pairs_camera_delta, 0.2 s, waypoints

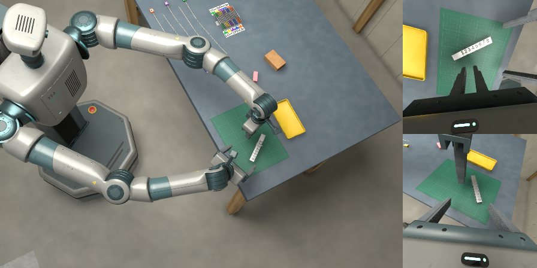R 159 95 1504, 42 -22 88, 74 65 -19, 115. L 202 -3 1549, -7 36 93, -68 67 -31, 22. Camera 1482, 6 -35 -93

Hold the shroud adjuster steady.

R: position x=+2 y=+0 z=+3 rotation rx=-0.3 ry=+0.1 rz=+0.2 | L: position x=+0 y=+2 z=-1 rotation rx=+0.6 ry=+0.4 rz=-0.2
